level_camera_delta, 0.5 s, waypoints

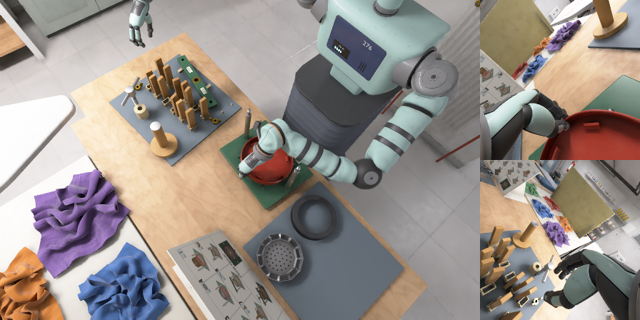R -276 695 715, 0 100 0, -50 0 -86, 32, tips 13 17 105, 20 62 106, 5 62 105. L 53 901 346, 3 100 5, 75 -5 66, 0, tips 12 -35 104, 20 -43 105, 5 -45 105. Base. Camera 952, 3 92 40, 100 -4 0

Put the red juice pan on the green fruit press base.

R500500500500500500499t500500500i500500500m500500500 L500518500500500500500t508462472i494520488m499518489 B500500500
